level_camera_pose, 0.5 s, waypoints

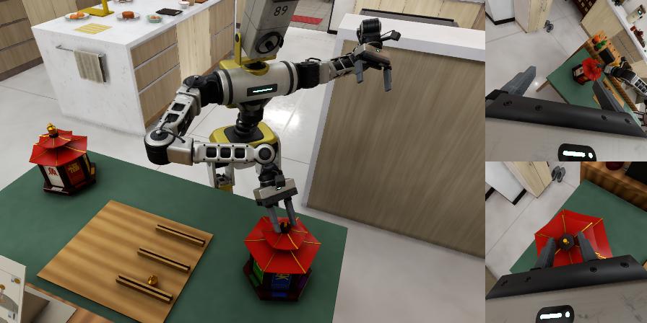R 141 706 588, 31 75 -58, -88 0 -47, 42. L 447 457 984, -2 59 -81, -92 -32 -21, 110. Base. Camera 953, 2 63 77, 100 -3 0
R535676397531575442412500453042 L612614496498559419408468479110 B500500500

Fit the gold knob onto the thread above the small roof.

R533672401532575443413500451042
